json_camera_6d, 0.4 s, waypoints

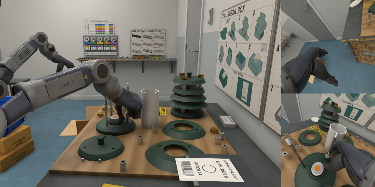R -44 84 753, -10 79 60, 96 -9 27, 15, tips 15 27 124, 15 69 125, 6 44 70, -10 41 61, -22 39 57. L -383 -69 1098, 0 97 24, -79 15 -60, 96, tips 15 12 123, 21 -106 124, 4 -106 125, -13 -107 122, -28 -104 102. Base. Camera 321, 0 -97 -25
{"right": {"position": [-0.044, 0.084, 0.753], "rotation": [-0.262, -0.607, 0.751, 0.960, -0.086, 0.265], "gripper": 0.015, "thumb": [0.015, 0.027, 0.124], "index": [0.015, 0.069, 0.125], "middle": [0.006, 0.044, 0.070], "ring": [-0.010, 0.041, 0.061], "little": [-0.022, 0.039, 0.057]}, "left": {"position": [-0.383, -0.069, 1.098], "rotation": [0.619, 0.193, -0.762, -0.786, 0.151, -0.600], "gripper": 0.096, "thumb": [0.015, 0.012, 0.123], "index": [0.021, -0.106, 0.124], "middle": [0.004, -0.106, 0.125], "ring": [-0.013, -0.107, 0.122], "little": [-0.028, -0.104, 0.102]}, "base": [0.000, 0.000, 0.000]}

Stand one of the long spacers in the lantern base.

{"right": {"position": [-0.044, 0.028, 0.738], "rotation": [-0.262, -0.607, 0.751, 0.960, -0.086, 0.265], "gripper": 0.016, "thumb": [0.015, 0.025, 0.124], "index": [0.015, 0.069, 0.125], "middle": [0.006, 0.043, 0.074], "ring": [-0.010, 0.040, 0.065], "little": [-0.022, 0.039, 0.059]}, "left": {"position": [-0.383, -0.069, 1.098], "rotation": [0.619, 0.192, -0.762, -0.786, 0.152, -0.600], "gripper": 0.096, "thumb": [0.015, 0.012, 0.123], "index": [0.021, -0.106, 0.124], "middle": [0.004, -0.106, 0.125], "ring": [-0.013, -0.107, 0.122], "little": [-0.028, -0.104, 0.102]}, "base": [0.000, 0.000, 0.000]}
